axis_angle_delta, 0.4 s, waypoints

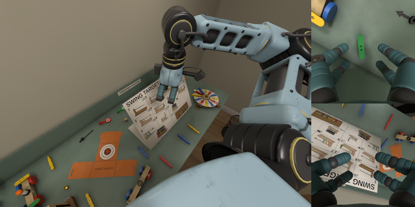R 334 -231 317, 0 0 -100, -64 77 0, 35, tips 19 -26 110, 19 26 110, -19 26 110, -19 -26 110. L 435 529 78, 0 0 -100, -77 64 0, 51, tips 19 34 131, 19 -34 131, -19 -34 131, -19 34 131. Base. Head -32 50. Camera 118 -40 618, 54 -34 -77, -53 -85 0

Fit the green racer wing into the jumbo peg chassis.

right position: 0.0 0.0 0.0; gripper: 3.5; thumb: 0.0 0.0 -0.1; index: 0.0 0.0 -0.1; middle: 0.0 0.0 0.0; ring: 0.0 -0.1 0.0
left position: -0.1 0.0 -0.6; rotation: -0.04 0.02 1.00 4.1; gripper: 5.4; thumb: 0.0 0.2 0.1; index: 0.0 -0.2 0.1; middle: 0.0 -0.2 0.1; ring: 0.0 0.2 0.1
base: 0.0 0.0 0.0
